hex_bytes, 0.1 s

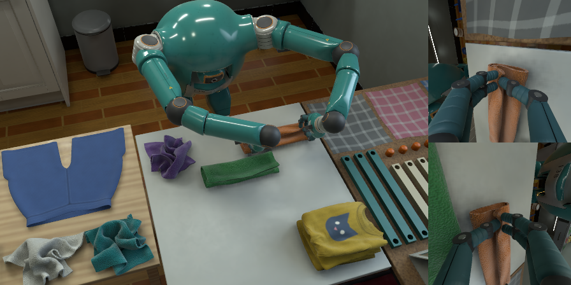R 154 1171 919, -17 80 57, -22 -59 77, 0, tips 0 -7 143, 12 10 146, -12 10 146. L 370 1174 982, -16 81 57, 22 59 -77, 0, tips 0 7 143, 12 -10 145, -12 -10 146. Base. Camera 1993, 2 79 61, 100 -2 0

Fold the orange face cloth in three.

7F87FA7ED81F7F17F4FFF8008008008008008008008008007FB8047F07E97FA805FFA800800800800800800800800800800800800
